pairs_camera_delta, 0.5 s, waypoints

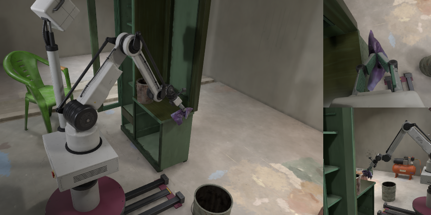R 163 14 1865, 52 55 65, 49 43 -76, 5. Camera 1521, 4 -88 -47

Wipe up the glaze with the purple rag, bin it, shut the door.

position x=+49 y=+65 z=-114 rotation rx=-1.0 ry=+8.3 rz=+4.6 grip=+2
